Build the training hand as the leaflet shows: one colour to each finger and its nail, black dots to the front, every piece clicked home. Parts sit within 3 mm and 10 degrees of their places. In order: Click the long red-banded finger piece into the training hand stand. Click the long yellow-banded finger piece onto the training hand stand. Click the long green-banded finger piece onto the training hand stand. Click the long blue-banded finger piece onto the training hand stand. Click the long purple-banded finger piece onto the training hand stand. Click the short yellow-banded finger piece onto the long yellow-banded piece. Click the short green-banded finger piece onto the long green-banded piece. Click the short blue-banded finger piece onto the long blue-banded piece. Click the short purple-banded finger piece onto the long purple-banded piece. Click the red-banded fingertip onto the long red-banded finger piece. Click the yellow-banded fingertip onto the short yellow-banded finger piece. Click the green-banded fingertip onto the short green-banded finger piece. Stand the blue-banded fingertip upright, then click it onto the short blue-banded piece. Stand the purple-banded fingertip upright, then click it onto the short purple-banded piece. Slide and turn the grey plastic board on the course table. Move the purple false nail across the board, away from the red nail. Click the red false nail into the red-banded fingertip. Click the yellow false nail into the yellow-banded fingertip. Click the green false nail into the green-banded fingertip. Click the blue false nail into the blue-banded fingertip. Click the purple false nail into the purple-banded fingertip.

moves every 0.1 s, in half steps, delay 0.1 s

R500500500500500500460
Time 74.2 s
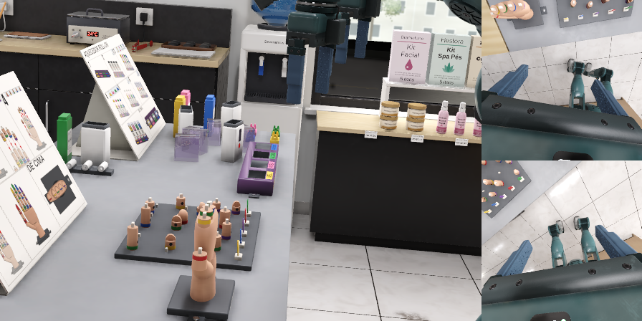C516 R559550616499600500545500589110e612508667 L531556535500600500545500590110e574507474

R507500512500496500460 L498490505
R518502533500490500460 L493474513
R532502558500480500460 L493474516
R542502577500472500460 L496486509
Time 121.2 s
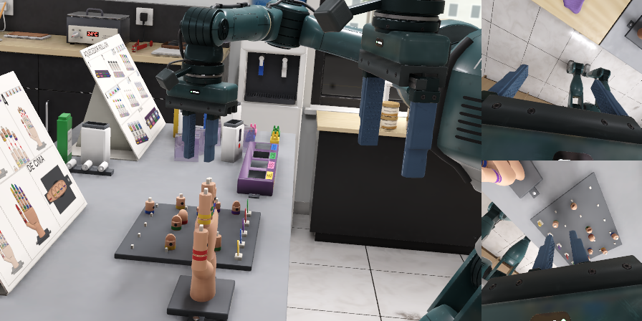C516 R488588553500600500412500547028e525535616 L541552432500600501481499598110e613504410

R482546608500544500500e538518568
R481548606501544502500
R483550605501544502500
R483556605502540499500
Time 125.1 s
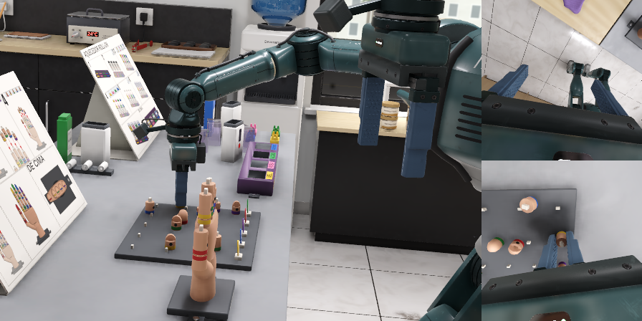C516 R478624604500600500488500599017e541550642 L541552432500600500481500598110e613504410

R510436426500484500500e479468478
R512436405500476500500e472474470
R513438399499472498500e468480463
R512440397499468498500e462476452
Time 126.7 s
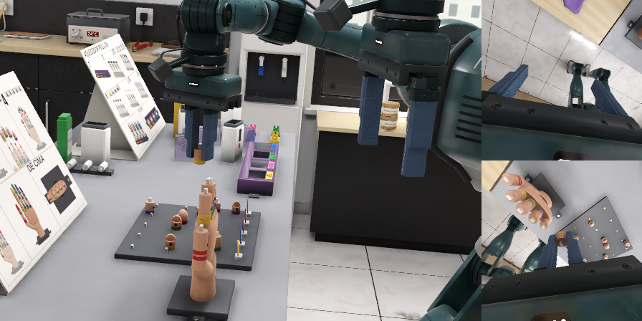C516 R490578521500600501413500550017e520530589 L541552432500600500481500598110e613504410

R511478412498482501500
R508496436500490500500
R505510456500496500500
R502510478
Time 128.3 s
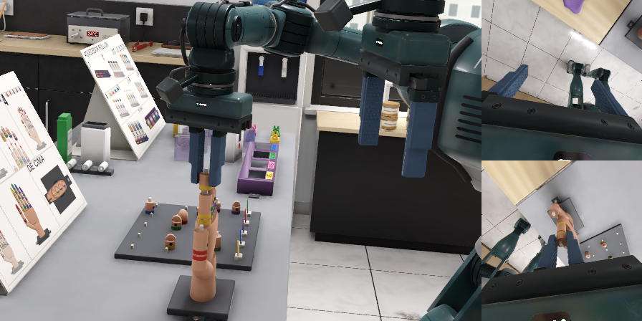C516 R493581499500600500408500540017e521533568 L541552432500600500481500598110e613504410

R500526500
R500530500
R500532500
R500532500
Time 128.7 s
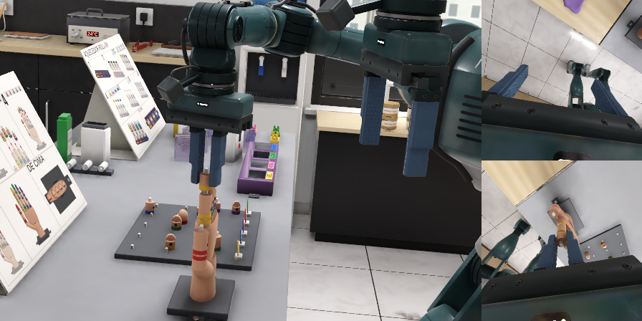C516 R493582499499600500408499540017e521533569 L542552432500600500481500598110e613504410

R500526500
R500520500
R500516500
R500512500
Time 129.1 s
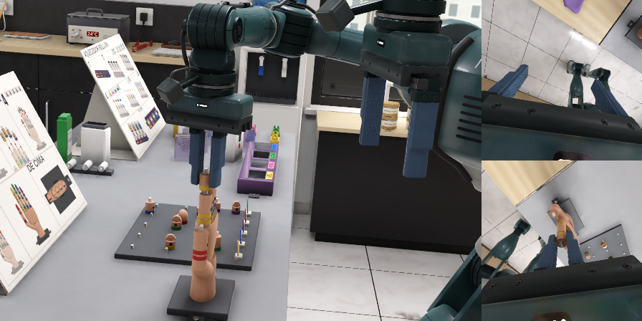C516 R493582499500600500408500540017e521533569 L541552432500600500481500598110e613504410

hold
R500510500500500500500
hold
hold
R500496500e502492499
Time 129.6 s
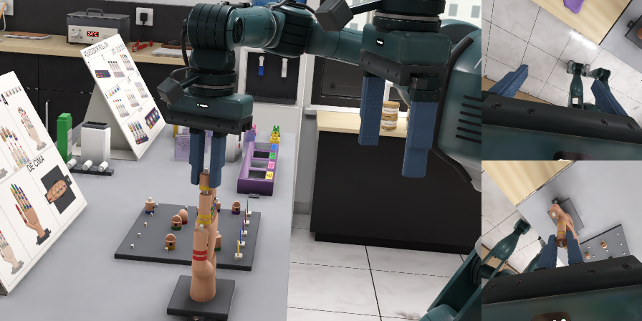C516 R493582499500600500408500540017e521533569 L541552432500600500481500598110e613504410

R500482500e504486498
R499466498e505480493
R500464500e505478493
R500478500e504488498
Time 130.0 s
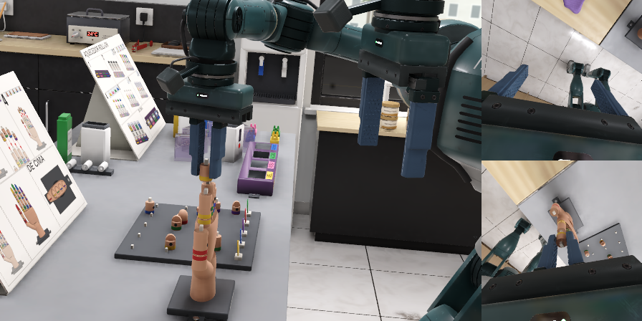C516 R493577499500600500408500540017e522531568 L541552432500600500481500598110e613504410

hold
R500500500
hold
R500502500
R500518500499498503500
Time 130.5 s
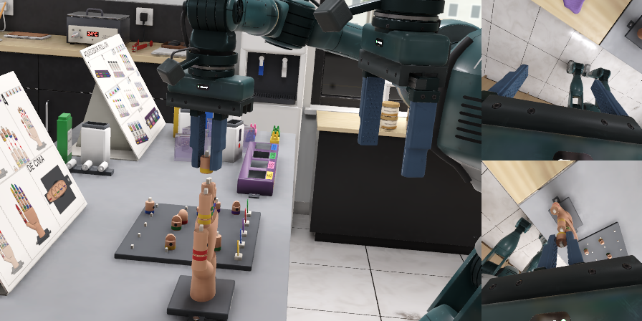C516 R493576499500600500408500540017e522529568 L541552432500600500481500598110e613504410

R500534500497496504500
R501532502496498502500
R500522500
R500514500
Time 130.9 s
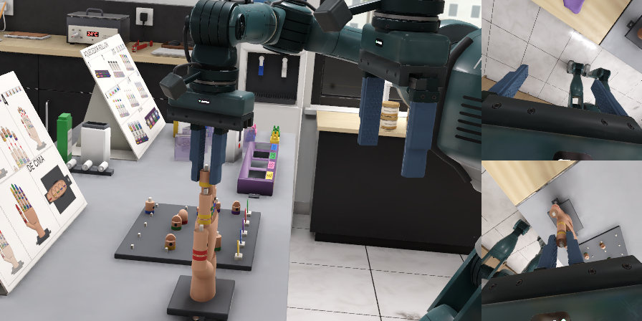C516 R493581499498600498408499539017e521532570 L541552432500600500481500598110e613504410

R502512499
R500516500
R500522500
R499516498
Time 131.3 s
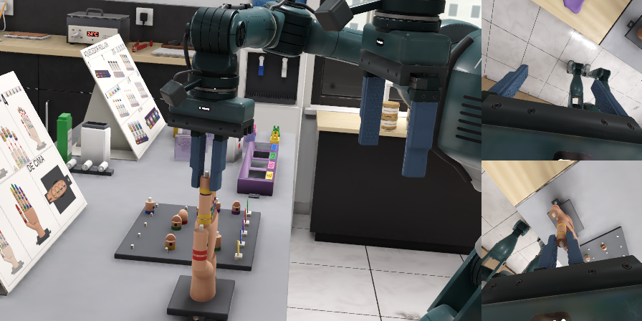C516 R494583499498600498408499539017e521533570 L541552432500600500481500598110e613504410

R499518498
hold
R499520498500500500500
R499516498
R499510498
R499506498
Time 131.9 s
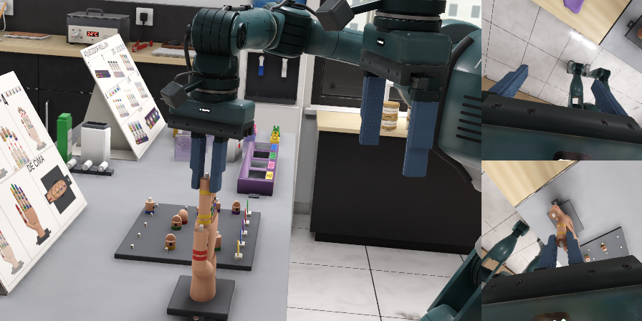C516 R494584499498600498408498539017e521534570 L541552432500600500481500598110e613504410

R499502498
R499500498
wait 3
R499498498
hold
hold
R499496498
hold
hold
R500500500500500500500
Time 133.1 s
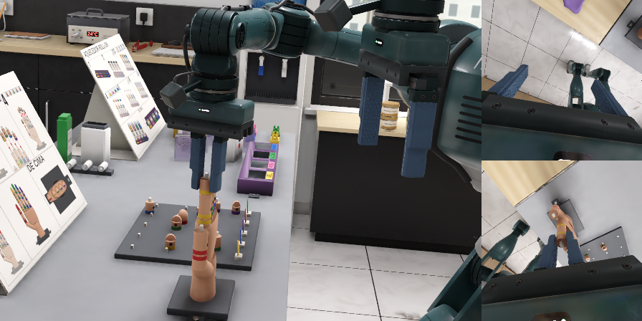C516 R494584499498600498408499538017e521534570 L541552432500600500481500598110e613504410

hold
hold
hold
R500500500500500500511
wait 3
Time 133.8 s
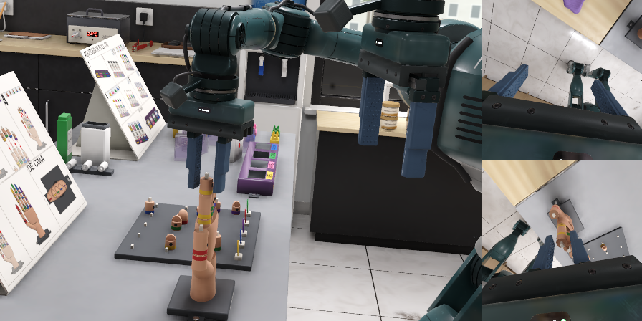C516 R494584499498600498408499538028e521534570 L541552432500600500481500598110e613504410

R500490500
R499462498
R501448513500494500500
R506468552500480500500
R506502586500460500500
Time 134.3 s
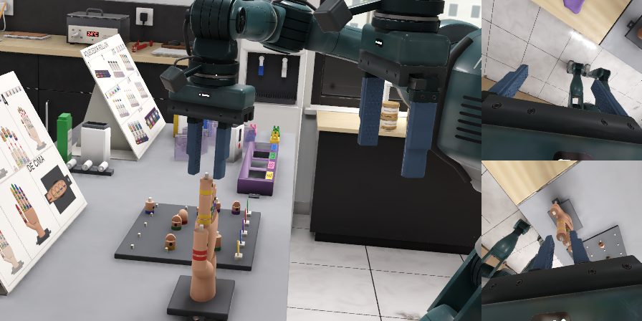C516 R494577500498600498407499537028e521531571 L541552431500600501481499598110e613504410

R507534604502438499500e490518606
R510554602501422497500e496528605
R510560593501414497500e502534595
R510562588502412499500e507534583
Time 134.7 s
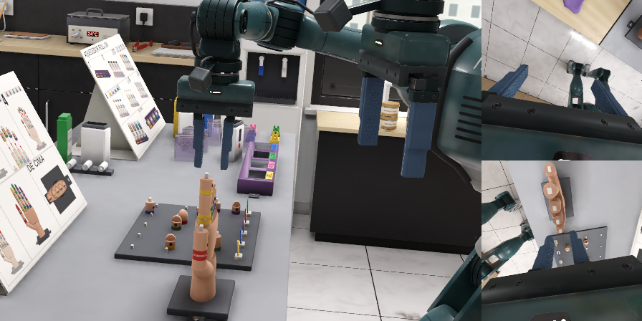C516 R495582519499600498400499496028e519534592 L541552432500600501481499598110e613504410

R507562583502412499500
R508566580502412499500
R508574580502412499500
R507578576502420499500
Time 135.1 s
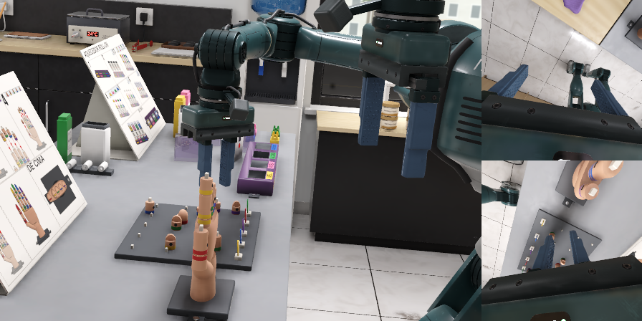C516 R496596538500600499423499436028e521542609 L541552432500600501481499598110e613504410

R506580565502434499500e521530550
R505574547502452499500
R503558526500474500500
R501542513500490500500
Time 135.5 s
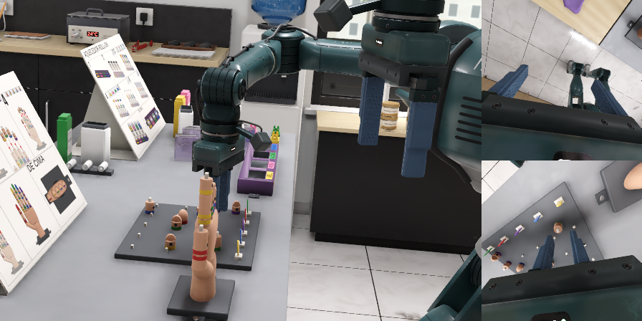C516 R497612551500600500462500407028e526549621 L541552432500600501481500598110e613504410

R500522504
hold
hold
hold
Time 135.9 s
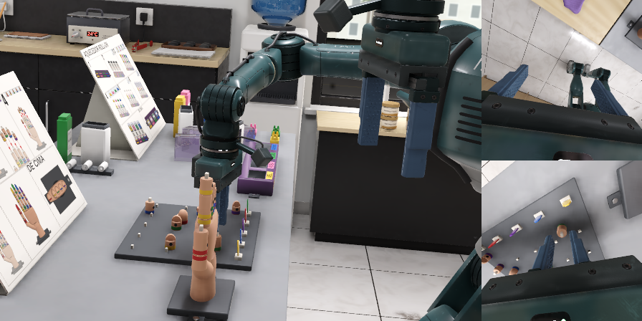C516 R497618553500600500466500406028e526552622 L541552432500600500481500598110e613504410

R502516499500498500500
R503534496
R502542499
R500534500
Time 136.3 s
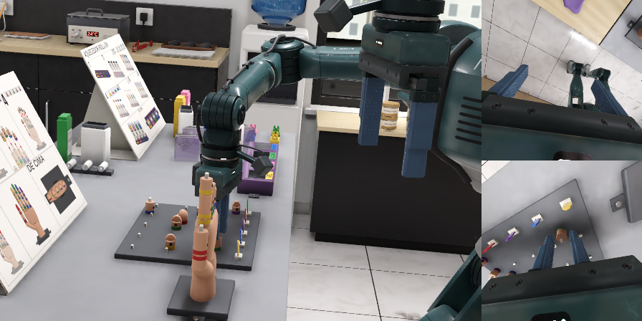C516 R498623552500600500467500406028e526553621 L541552432500600500481500598110e613504410

R500520500
hold
hold
R500500500
R500500500500500500472
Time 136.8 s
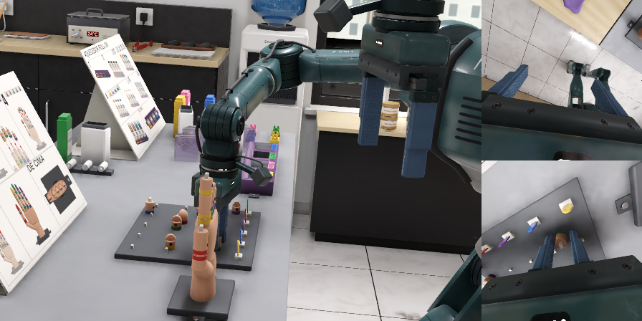C516 R497626552500600500467500406028e526556620 L541552432500600500481500598110e613504410

hold
hold
hold
R500496500
R501472497
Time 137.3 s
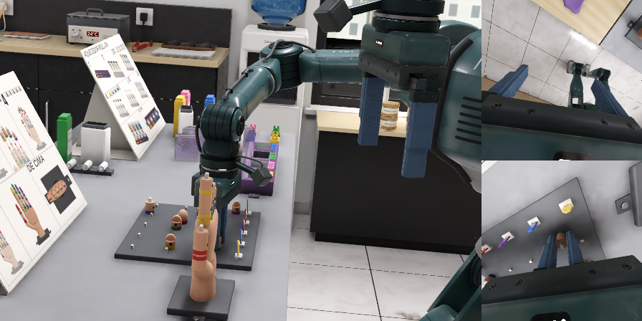C516 R497626552500600500467500406018e526556620 L541552432500600500481500598110e613504410

R498444492500506500500
R495416475500524500500e492458489
R497402456500544500500
R495394437501564502500
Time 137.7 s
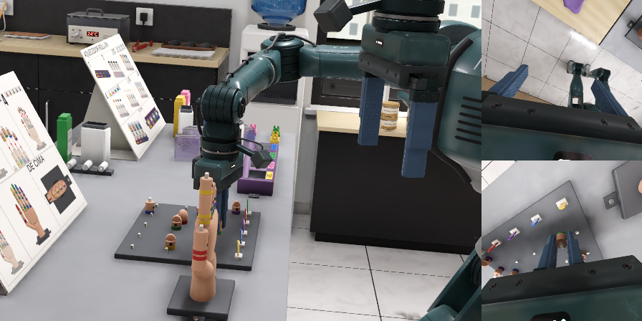C516 R497616550500600500460500408018e525551620 L541552432500600500481500598110e613504410

R494398426500576500500
R490402416500584500500
R490406412500586500500e481448412
R490412407501584502500e488442404
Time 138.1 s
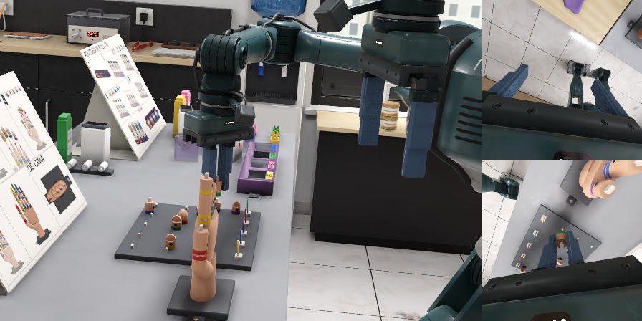C516 R496593535500600500419500441018e521541607 L541552432500600500481500598110e613504410

R491416405501580502500
R492430406500568500500
R491444414500552500500
R494474435500530500500
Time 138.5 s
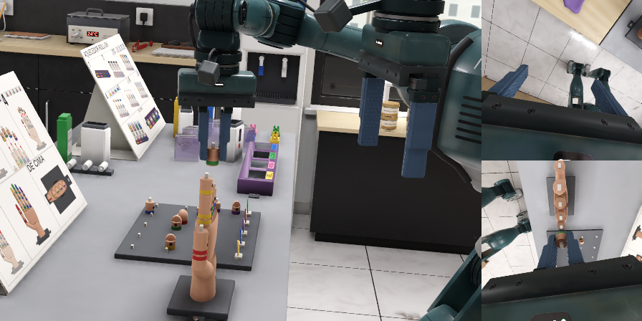C516 R495576515500600500400500495018e520531585 L541552432500600500481500598110e613504410

R497498456498514501500
R497508479
hold
hold
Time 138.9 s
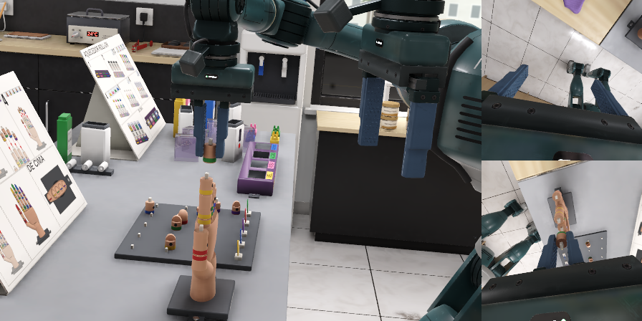C516 R494573505500600500400500510018e521530574 L541552432500600500481500598110e613504410

hold
R500518500
R499534498501502502500
R499532498
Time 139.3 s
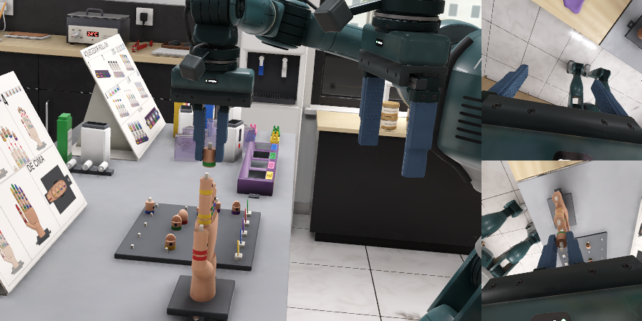C516 R494577505500600500400500510018e520531574 L541552432500600500481500598110e613504410

R502520499
R502514499
R500512500
R500516500
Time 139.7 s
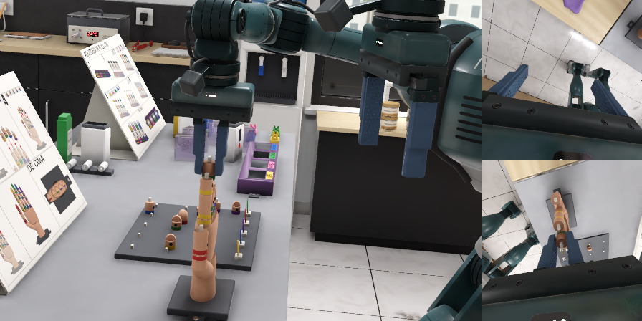C516 R494579504499600500401499510018e520533575 L541552432500600500481500598110e613504410

R500522500
R499524498e499506503
R499518498e500502500
hold
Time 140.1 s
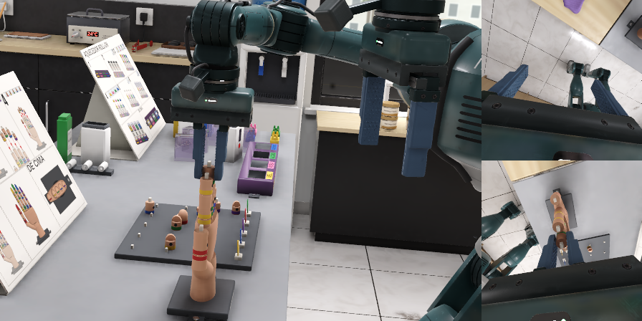C516 R494581505499600500401499510018e520533575 L541552432500600500481500598110e613504410

R499520498
R499516498
R499510498
R499506498
R499502498
R499500498
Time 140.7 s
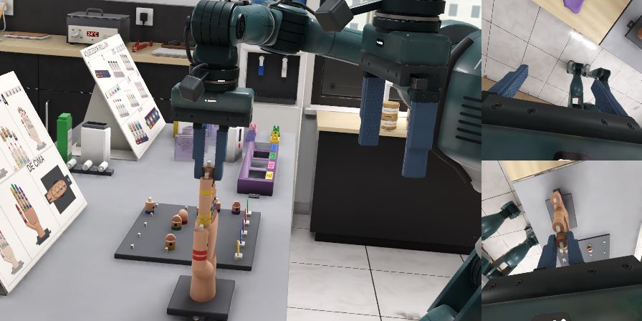C516 R494581505499600500401499510018e520533575 L541552432500600500481500598110e613504410

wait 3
R499498498
hold
hold
R499496498
hold
hold
R499496498500500500510
hold
hold
R500498500
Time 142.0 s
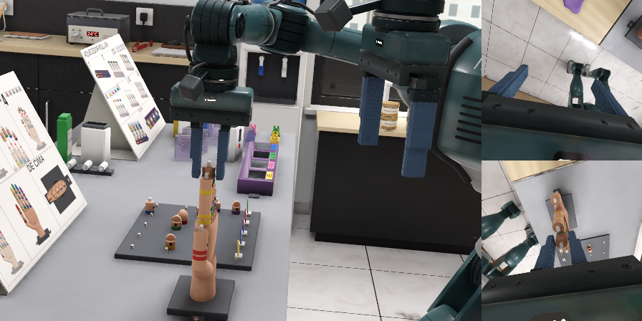C516 R494581504499600500401499510027e520533575 L541552432500600500481500598110e613504410

R500482500
R500456500
R495444521
R482452558500504500500
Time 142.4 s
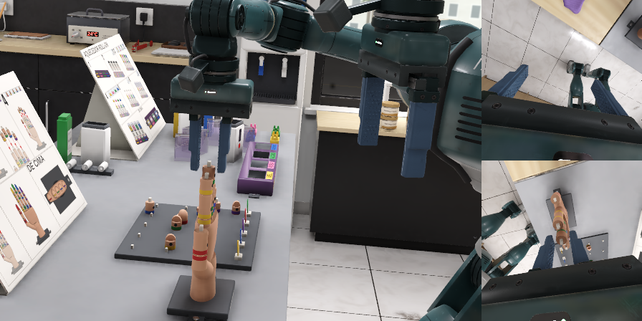C516 R494576504499600500401499510028e521531574 L541552432500600500481500598110e613504410

R469480593499506498500e497488577
R463512612499508498500
R464536618500510500500
R465548615502512499500
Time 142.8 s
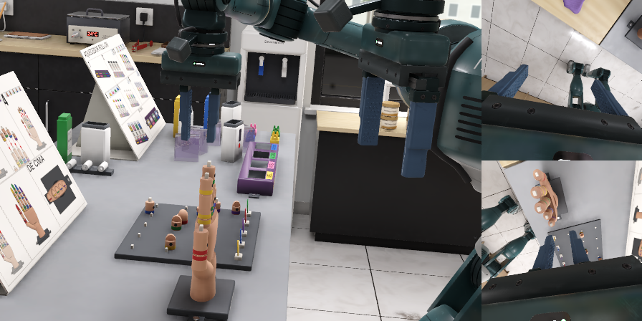C516 R488571521500600500401500514028e520529589 L541552432500600501481499598110e613504410

R464552613502514499500
R465554611500514500500e515526581
R466558612500514500500e520524578
R467560610500514500500e522524570
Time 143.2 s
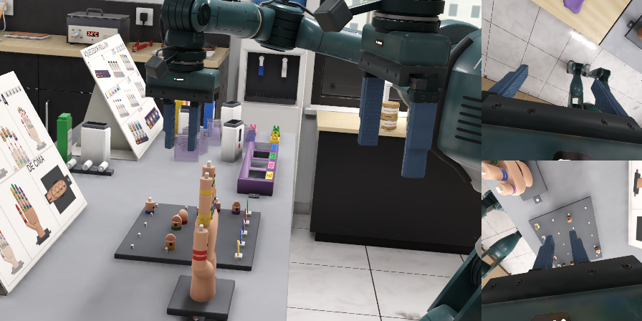C516 R480582546500600500403500523028e522535608 L541552432500600501481499598110e613504410

R466564608502514499500
R466566605502512499500
R467568602501512502500
R467570602501512502500
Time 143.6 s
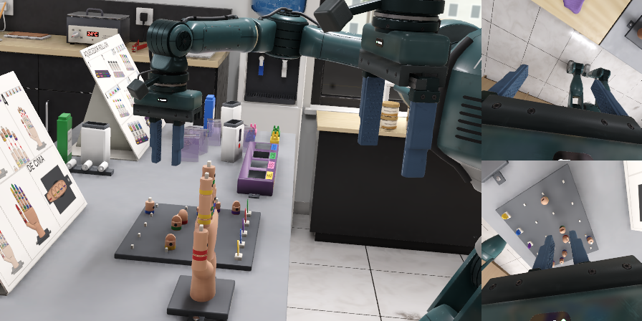C516 R473596569500600500406500533028e526542621 L541552432500600501481499598110e613504410

R471570596500510500500
R474568585500508500500
R479560566e509520513
R486550542501502502500e502514504
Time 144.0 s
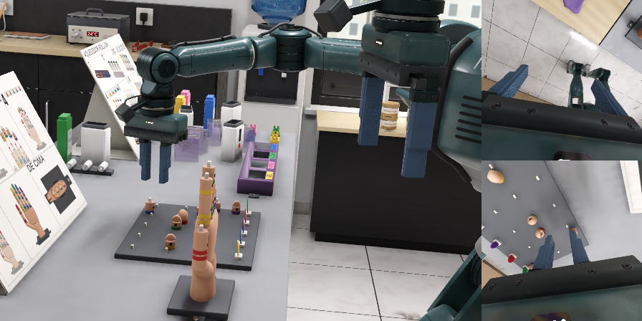C516 R466611589500600500408500540028e530549628 L541552432500600501481500598110e613504410

R493534520
R497516506
hold
hold
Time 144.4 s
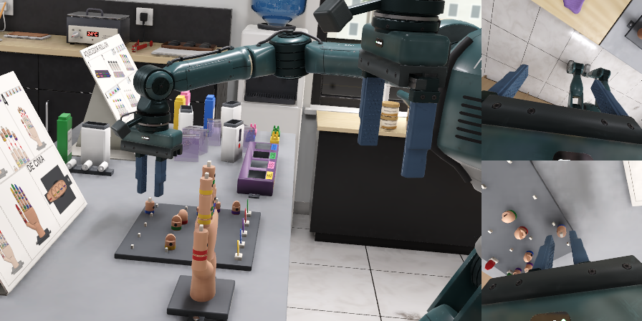C516 R464618595500600500409500541028e530551629 L541552432500600500481500598110e613504410

R501516497500498500500
R499534498500494500500
R499540498
R499532498500498500500
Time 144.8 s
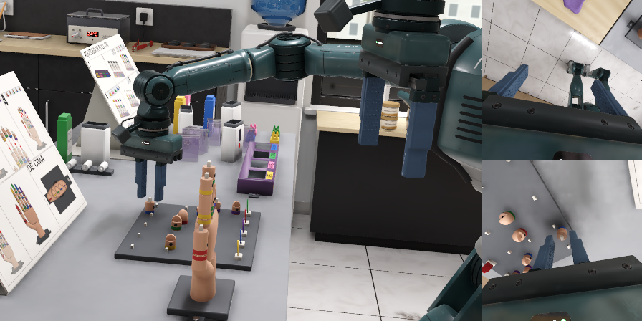C516 R464622595500600500408500539028e530553628 L541552432500600500481500598110e613504410

R500518500
hold
hold
R500500500500500500473
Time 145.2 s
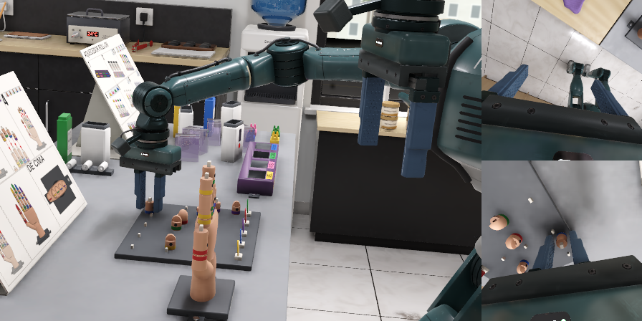C516 R463626594500600500408500538028e529555627 L541552432500600500481500598110e613504410

hold
hold
hold
R500496500
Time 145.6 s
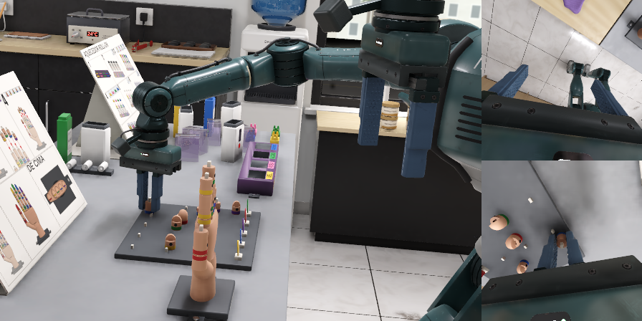C516 R463626594500600500408500538017e530555627 L541552432500600500481500598110e613504410

R502476495
R505454484
R515438460500498500500
R522432436500494500500e494466494
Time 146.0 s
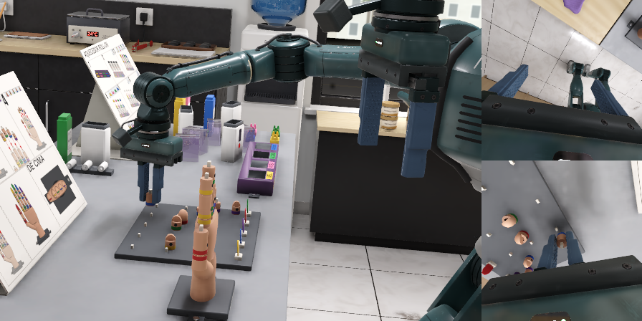C516 R464620592500600500408499538017e530553628 L541552432500600500481500598110e613504410

R527430417500492500500e490466485
R532432409499490498500e484470475
R533434407499490498500e484474470
R532436405499490498500e482468462
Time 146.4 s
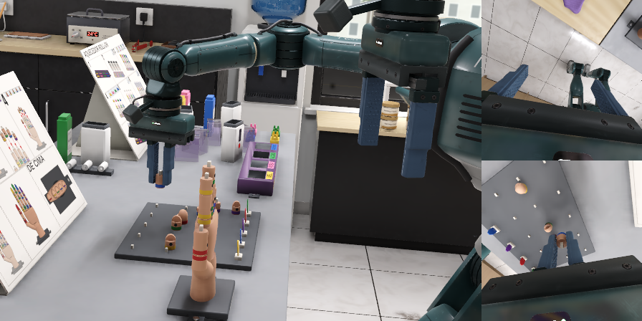C516 R471605574500600500405500532017e528546625 L541552432500600500481500598110e613504410

R533440402500488500500
R535440401500486500500
R536442403500486500500
R535442401499488498500
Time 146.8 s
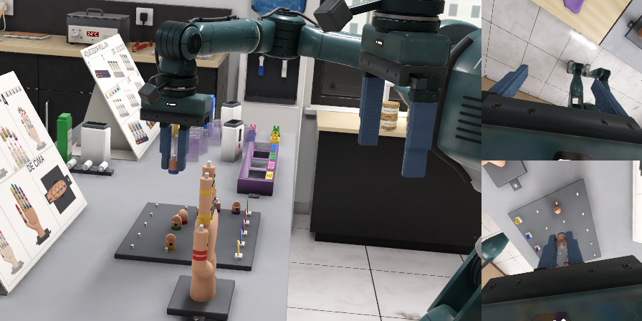C516 R479590551499600500402499522017e523539613 L541552432500600500481500598110e613504410

R534446399499488498500
R534446399500488500500e486468425
R535450398500490500500e492466422
R534452399500492500500e496468418
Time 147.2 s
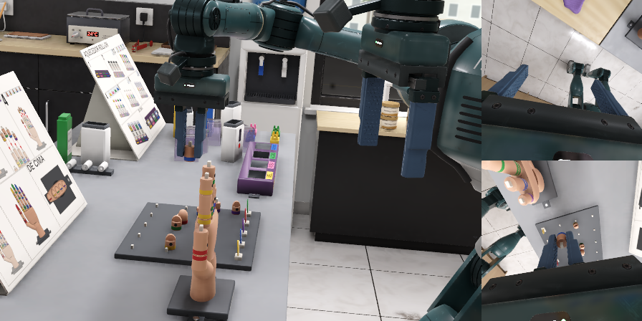C516 R486580532500600501401500515017e520534601 L541552432500600500481500598110e613504410

R530462406500492500500
R528472418498494501500
R522492440
R515506460
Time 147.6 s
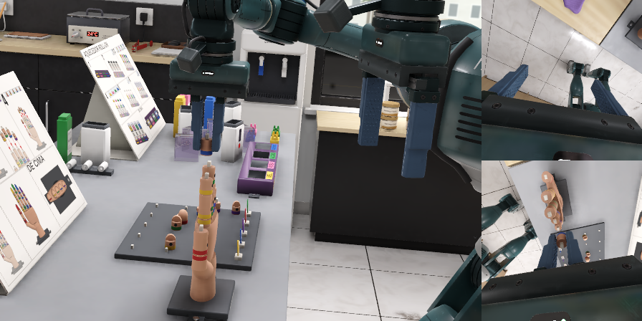C516 R493573514500600500400500510017e520529584 L541552431500600500481500598110e613504410

R506510481500498500500
hold
R500500500
hold
R500502500
